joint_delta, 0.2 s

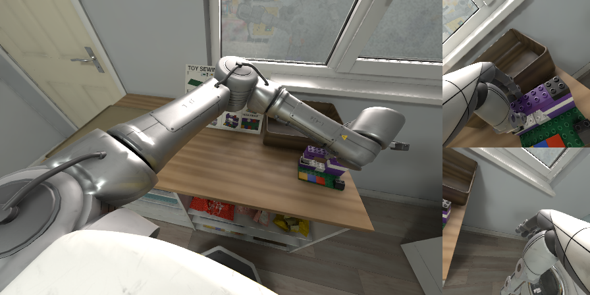R joints 35 125 -37 118 -84 48 -140, 463 -470 248, 0 0 -100, 97 -26 0, 104, tips 9 -10 133, 25 112 135, 7 113 135, -11 113 131. L joints 96 11 -88 92 57 -87 112, 617 -189 108, 1 0 -100, -99 -12 -1, 25, tips 15 -29 134, 26 -70 135, 7 -71 135, -11 -46 60. Torso joints 638. Base. Head 24 48. Camera 126 29 535, 61 27 -74, 41 -91 0

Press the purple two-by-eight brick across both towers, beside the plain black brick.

R499497501498499502499500 L492494490493494508502485t501467488i497518494m499516493r500501501 B500500500
